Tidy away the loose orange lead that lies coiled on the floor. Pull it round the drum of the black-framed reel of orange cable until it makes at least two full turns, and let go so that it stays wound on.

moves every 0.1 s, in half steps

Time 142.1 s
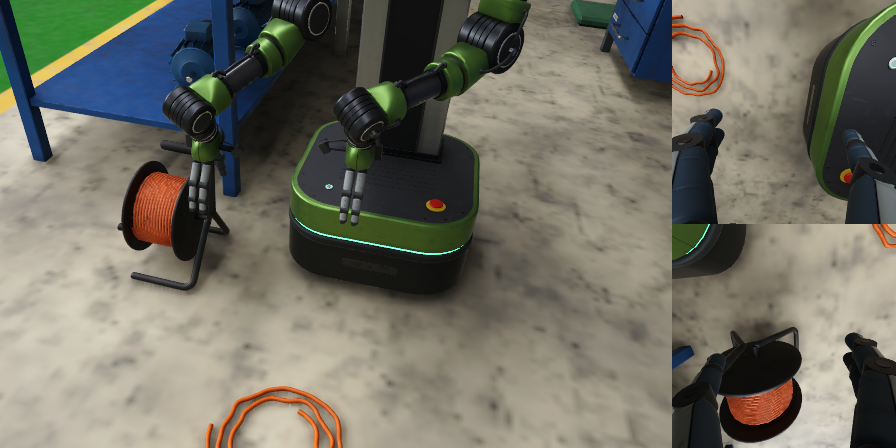C537 R443682514500600500477500403126t500425646i512574647m488574647e491596558 L524667489500600500523500597126t500575645i512426647m488426647e586594524

R500498500t500501500i500499500m500499500
R492488501498498502500t500509500i500491500m500491500 L505494489498500504500
R478472501494498503500t500512500i500488500m500488500 L514486469493498509500
R457448509487494507500t500511500i500489500m500489500 L529474441486498516500
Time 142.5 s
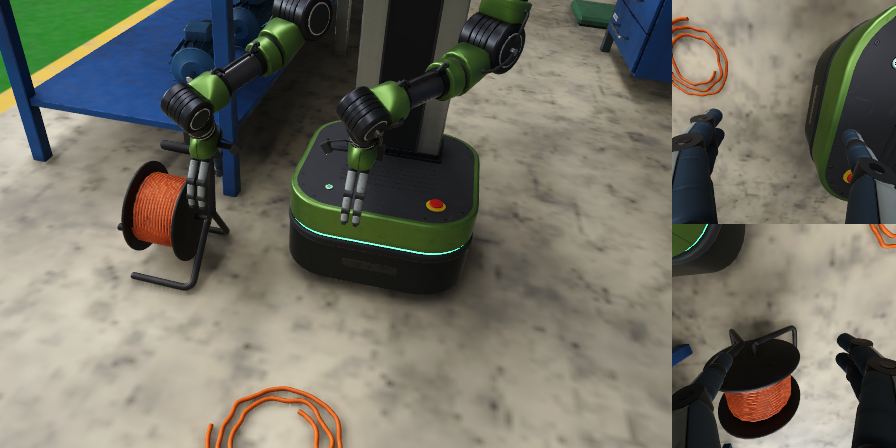C537 R442680514499600498478498402111t500435646i512563647m488563647e492596559 L525666487498600498522502597126t500575645i512426647m488426647e587594524

R435424521483492508500t500510499i500490499m500490499 L544460415479496524500
R420412545485492510500t500511500i500489500m500489500 L560448396473496527500
R411408574489494509500t500511500i500489500m500489500 L576436386468494529500
R415420607495500505500t500512500i500488500m500488500 L589428390465496526500
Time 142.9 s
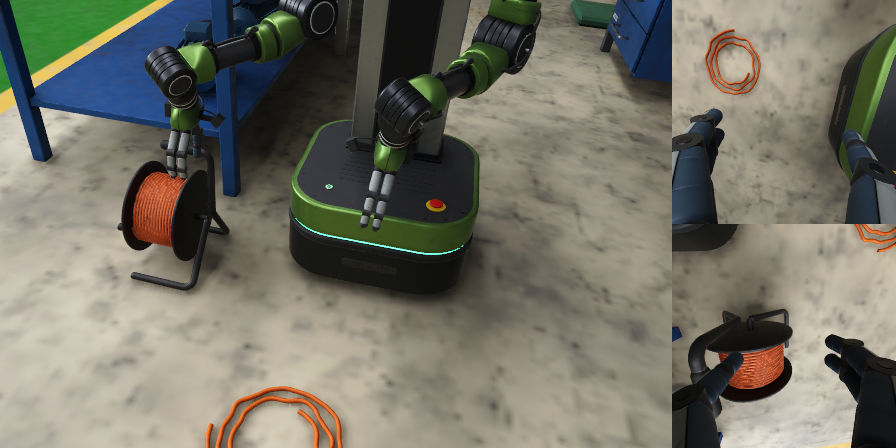C537 R429667521495599490482489402086t500448646i512551647m488551647e495596562 L533658470483597485518518597126t500575645i512426647m488426647e594595527

R426438634504508502500t500511500i500489500m500489500 L599420395461496524500
R439468644510512497500t500511500i500489500m500489500 L608416406459496519500
R452498639513516495500t500504500i500497500m500497500 L614412417458496515500
R462520616513514493500t500516498i500488499m500488499 L619408429458496511500
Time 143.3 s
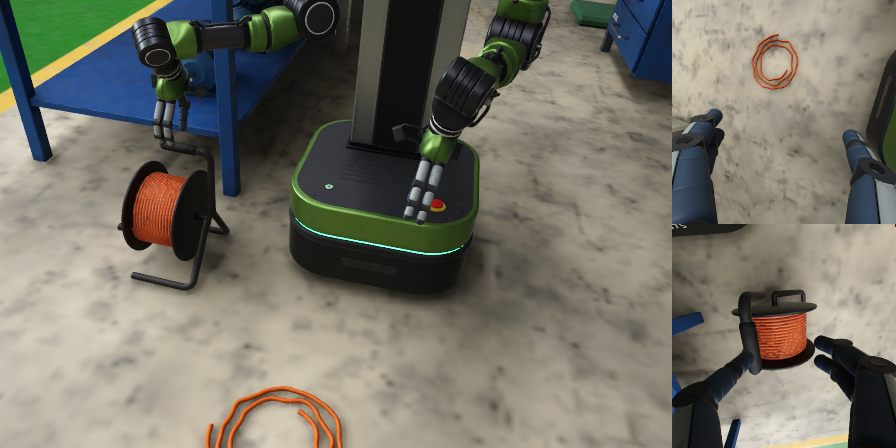C537 R419663542496600493476493403066t500458646i512541647m488541647e496596563 L550645455473590465513540591126t500575645i512426647m488426647e601596534

R474534588513512493500t500504500i500497500m500497500 L624404440459496507500
R483530556t500516497i500487498m500487498 L628402453460494501500
R492520531506504497500t500496500i500502500m500502500 L629400465460494497500
L629398479460494495500
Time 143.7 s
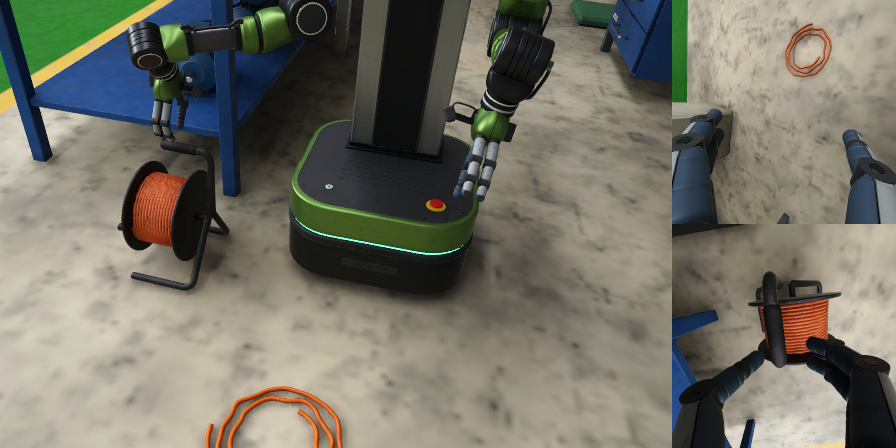C537 R417667551499600498472498404049t500467644i512533646m488533646e493596561 L569630447472580446510558581126t500575645i512426647m488426647e604596543

L630396491461494491500
L627396503463494488500
L617400512467494486500
L599414516473494487500
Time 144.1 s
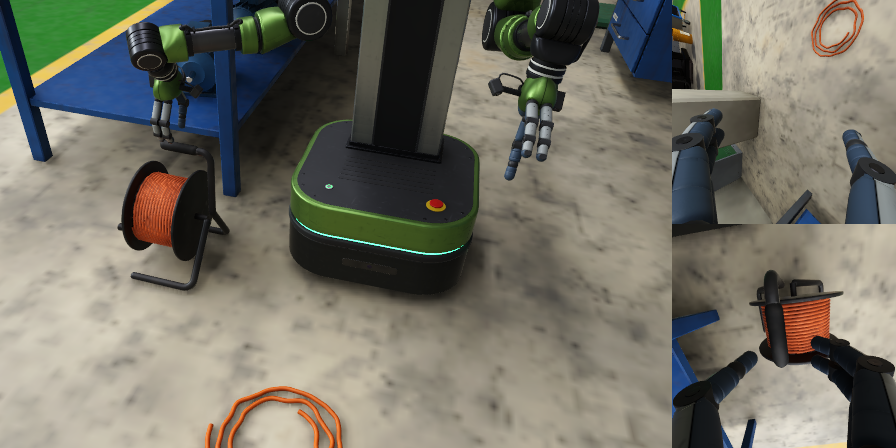C537 R417667551499600498472498404058t500462645i512537646m488537646e493596561 L588614447478569431512572568126t500575645i512426647m488426647e603595552

L579432517479496488500
L553454514485496490500
L531474510
L513488506
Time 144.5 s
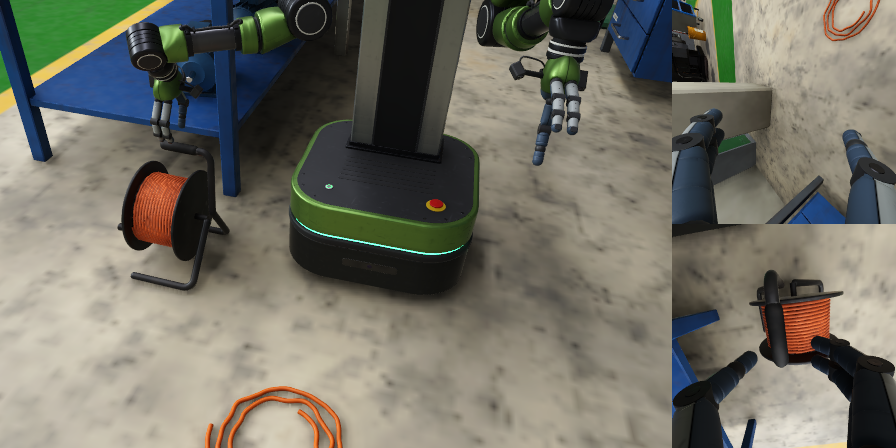C537 R416667551499600498472498404058t500462645i512537646m488537646e493596561 L597607449482564426514576563126t500575645i512426647m488426647e602594557

hold
hold
hold
R495516505t500501500i500499500m500499500
R493534509500498500500t500504500i500497500m500497500
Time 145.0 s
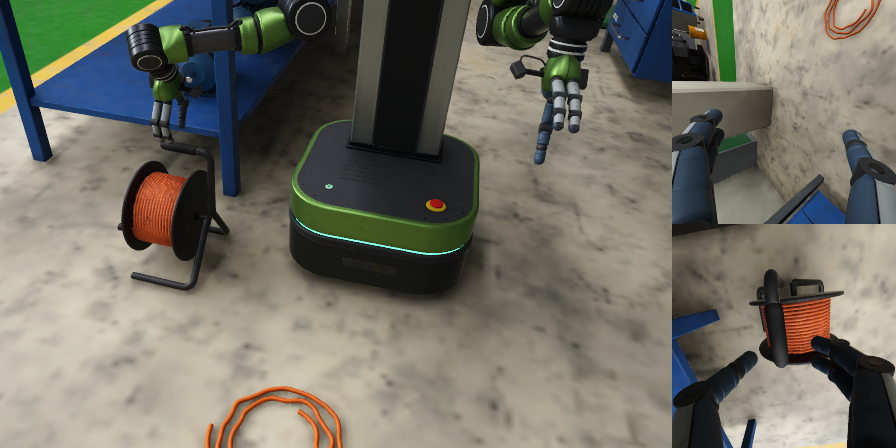C537 R416668551499600498472498404058t500462645i512537646m488537646e492596561 L597606449483564425514577563126t500575645i512426647m488426647e602594557

R488554513500496498500t500501500i500499500m500499500
R489568511
R491574509
R496572504
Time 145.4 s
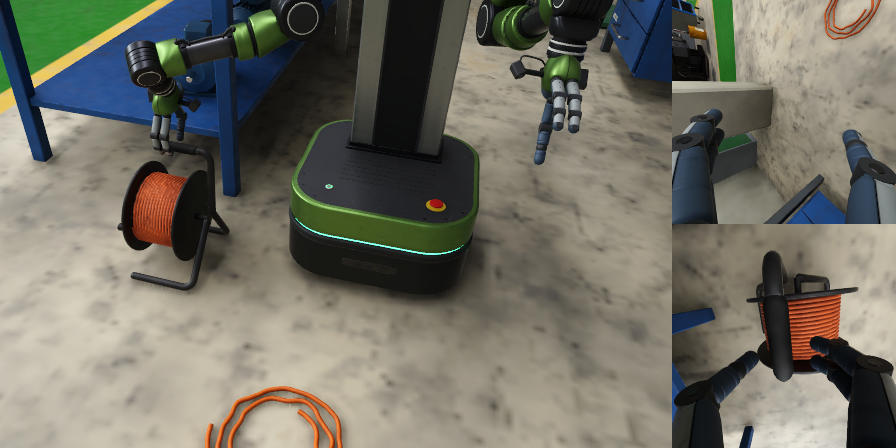C537 R414679553500600499474499404056t500463645i512536646m488536646e489596560 L597606449483564425514577563126t500575645i512426647m488426647e602594557

R500566502
R500554500
R500536500
hold
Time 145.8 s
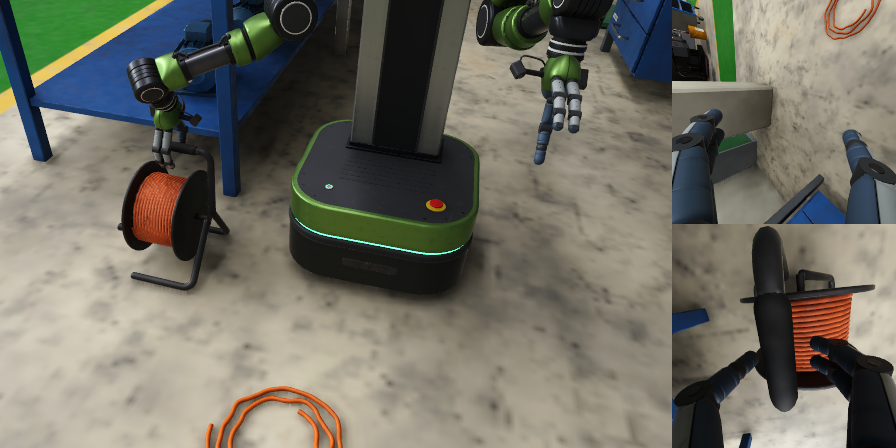C537 R414687553500600499474499404056t500463645i512536646m488536646e485595559 L597606449483564425514577563126t500575645i512426647m488426647e602594557

hold
Rt500504500i500496500m500496500
Rt500505500i500495500m500495500
hold
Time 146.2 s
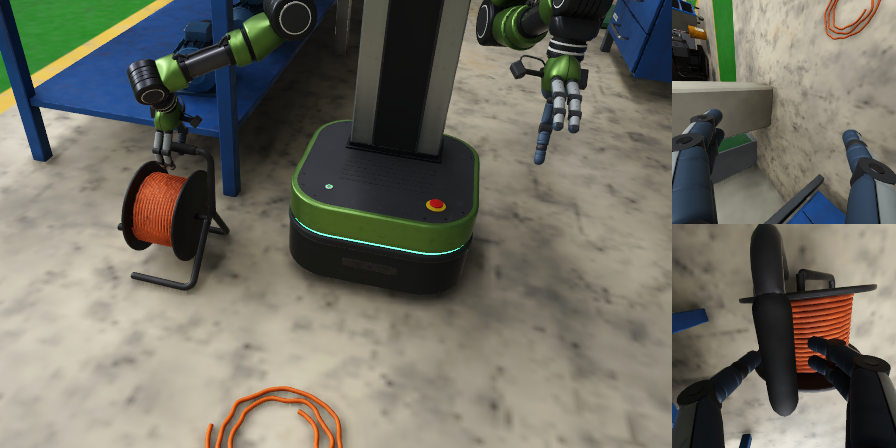C537 R414687553500600499474499404049t500467645i512533646m488533646e485595559 L597606449483564425514577563126t500575645i512426647m488426647e602594557

Rt500504500i500495500m500495500
Rt500504500i500495500m500495500
Rt500504500i500495500m500495500
Rt500504500i500495500m500495500
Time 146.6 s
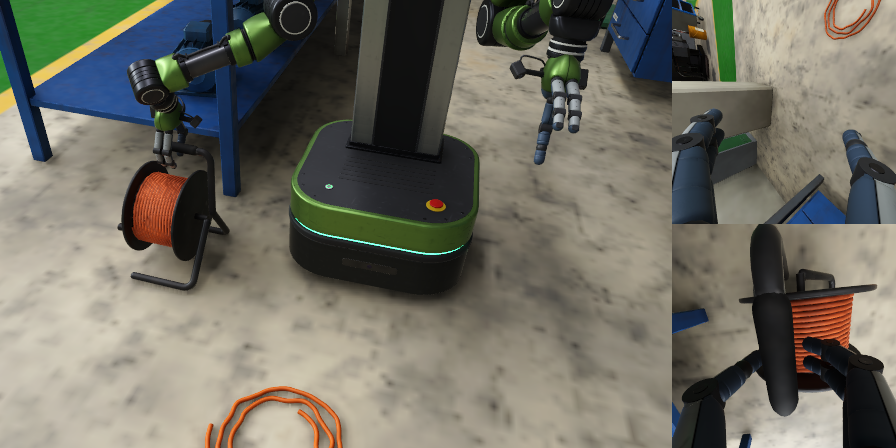C537 R414687553500600499474499404040t500471645i512528646m488528646e485595559 L597606449483564425514577563126t500575645i512426647m488426647e602594557

Rt500504500i500495500m500495500
Rt500504500i500495500m500495500
Rt500504500i500495500m500495500
Rt500504500i500495500m500495500
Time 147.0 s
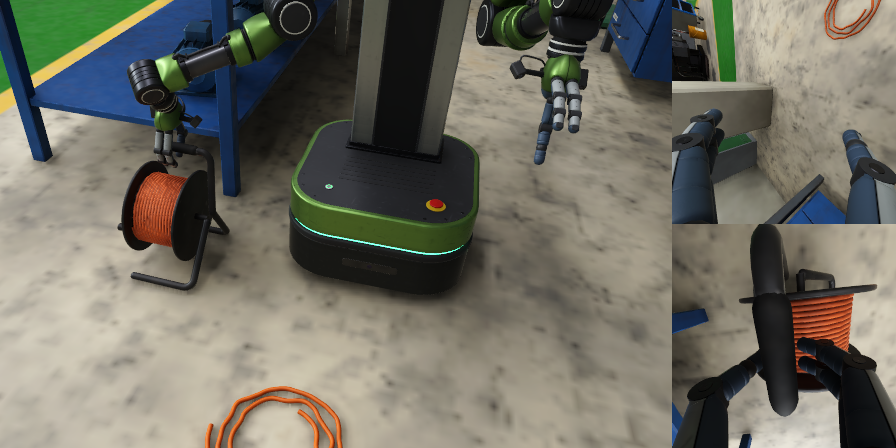C537 R414687553500600499474499404029t500476645i512522646m488522646e485595559 L597606449483564425514577563126t500575645i512426647m488426647e602594557

Rt500504500i500495500m500495500
Rt500504500i500495500m500495500
Rt500504500i500495500m500495500
Rt500504500i500495500m500495500
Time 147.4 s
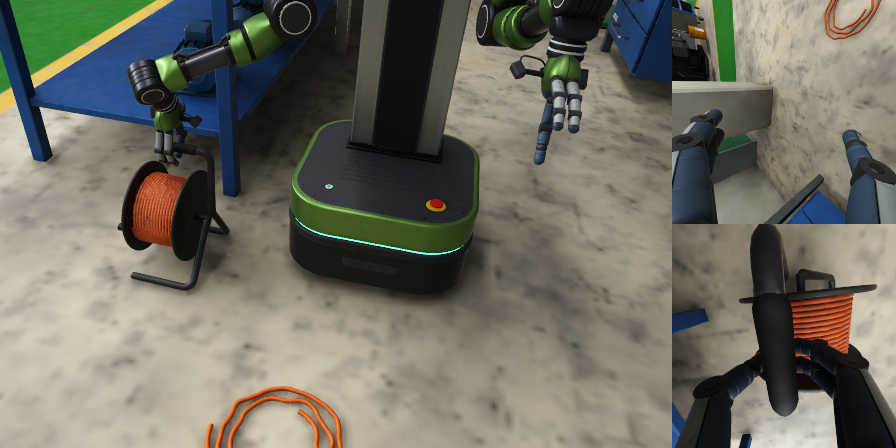C537 R414687553500600499474499404020t500480645i512517647m488517647e485595559 L597606449483564425514577563126t500575645i512426647m488426647e602594557

Rt500504500i500495500m500495500
Rt500504500i500495500m500495500
Rt500504500i500495500m500495500
Rt500504500i500495500m500495500
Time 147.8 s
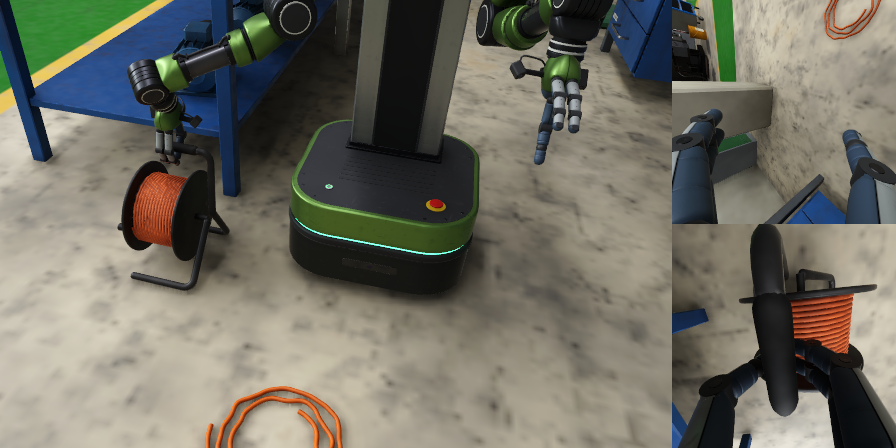C537 R414687553500600499474499404008t500485645i512511647m488511647e485595559 L597606449483564425514577563126t500575645i512426647m488426647e602594557

Rt500504501i500495500m500495500
Rt500504501i500495500m500495500
Rt500504500i500495500m500495500
Rt500506500i500497500m500497500
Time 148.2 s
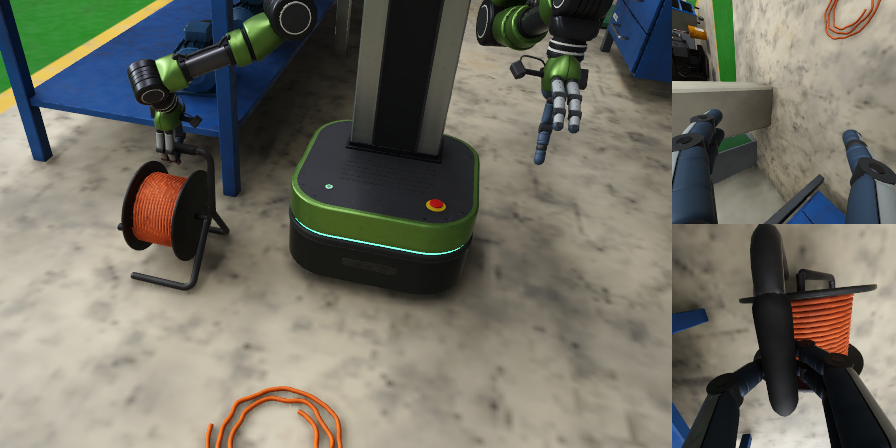C537 R414687553500600499474499404000t500490646i512505647m488505647e485595559 L597606449483564425514577563126t500575645i512426647m488426647e602594557

Rt500502499
Rt500509496i500493497m500493497
Rt500519489i500485492m500485492
Rt500527482i500477487m500477487
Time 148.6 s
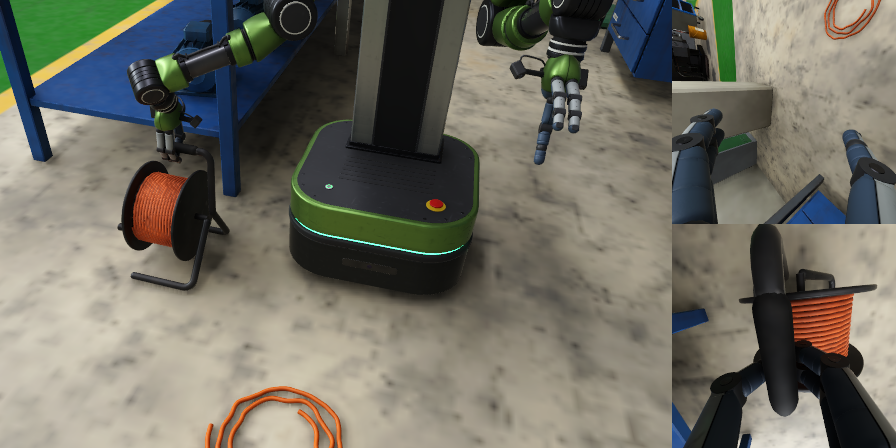C537 R414687553500600499474499404000t500496643i512501645m488501645e485595559 L597606449483564425514577563126t500575645i512426647m488426647e602594557

Rt500521487i500482490m500482490
Rt500514493i500488494m500488494
R500496498t500506497i500495497m500495497
R497484488500498502500t500501500i500500499m500500499
R493472473t500496501i500503501m500503501
